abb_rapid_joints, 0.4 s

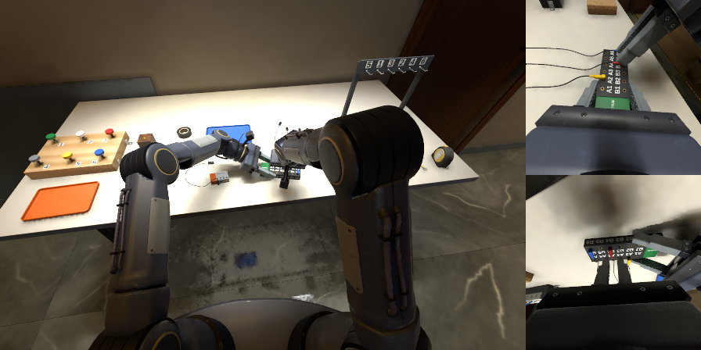R joints -42 46 -35 96 -19 23 39, 586 -102 55, 50 -7 -86, 14 99 0, 14. L joints -1 71 7 54 36 66 69, 608 -54 17, -12 -86 -50, -99 14 0, 55. Torso joints 422. Camera 49 -2 632, 65 -2 -76, -3 -100 0
T_ROB_R: MoveAbsJ [-42.0,45.7,-34.8,95.7,-18.6,22.9,39.5], vmax, fine, tool0;
T_ROB_R: g_MoveTo 13.6;
T_ROB_L: MoveAbsJ [-1.4,70.7,7.3,53.6,36.4,66.4,69.2], vmax, fine, tool0;
T_ROB_L: g_MoveTo 54.8;
Set_torso [421.6];

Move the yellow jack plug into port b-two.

T_ROB_R: MoveAbsJ [-39.7,50.7,-32.0,85.9,-16.8,27.8,39.0], vmax, fine, tool0;
T_ROB_L: MoveAbsJ [-1.6,71.3,6.7,53.8,35.7,65.5,69.1], vmax, fine, tool0;
T_ROB_L: g_MoveTo 44.8;
Set_torso [420.8];
